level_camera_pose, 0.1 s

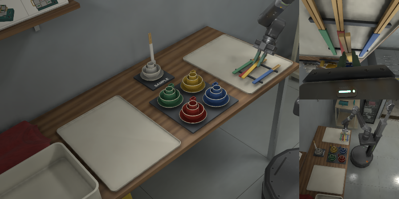R 461 1095 1565, -48 78 -39, 72 10 -69, 17. Base. Camera 1155, -7 63 77, 99 11 0
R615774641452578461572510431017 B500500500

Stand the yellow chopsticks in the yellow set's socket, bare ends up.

R608771641455583467578518440008
